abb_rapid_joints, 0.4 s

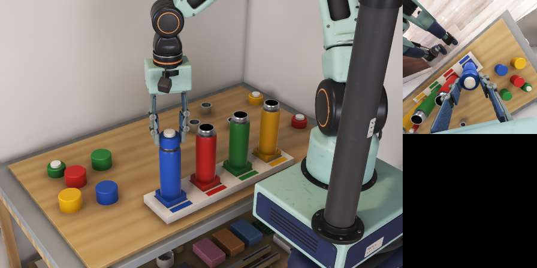R joints 32 33 69 121 -40 53 -95, 388 163 221, 0 0 -100, 41 91 0, 47. Torso joints 422. Base. Camera -491 762 864, 67 -53 -52, -61 -79 1
MoveAbsJ [31.7,33.1,68.9,121.4,-39.8,52.9,-95.3], vmax, fine, tool0;
g_MoveTo 47.3;
Set_torso [422.0];
Set_base [0.0,0.0,0.0];

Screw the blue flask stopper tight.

MoveAbsJ [25.5,27.1,59.0,121.1,-30.7,48.8,-63.4], vmax, fine, tool0;
g_MoveTo 41.2;
Set_base [-0.1,0.0,0.0];
